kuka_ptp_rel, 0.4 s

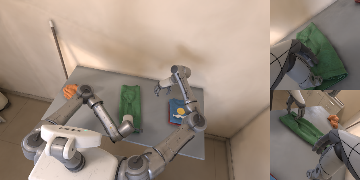R joints 68 55 -47 72 115 -93 -73, 686 -299 142, 0 0 -100, -26 97 0, 53, tips 13 16 134, 25 85 135, 7 86 135, -11 86 132. L joints 81 11 -92 124 47 -112 141, 438 -115 38, 3 1 -100, -97 -23 -4, 35, tips 14 -25 134, 25 -77 135, 7 -77 135, -11 -77 131. Torso joints 711. Base. Camera -61 -253 1104, 60 13 -79, 22 -97 1

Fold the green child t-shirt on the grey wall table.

R: PTP_REL {A1 -0.08, A2 -0.02, A3 -0.02, A4 0.00, A5 -0.04, A6 0.07, A7 -0.06}
R: GRIP(53.4)
L: PTP_REL {A1 2.25, A2 -0.12, A3 -3.66, A4 -0.72, A5 0.59, A6 3.81, A7 2.63}
L: GRIP(36.3)
SET_torso({t1 1.0})
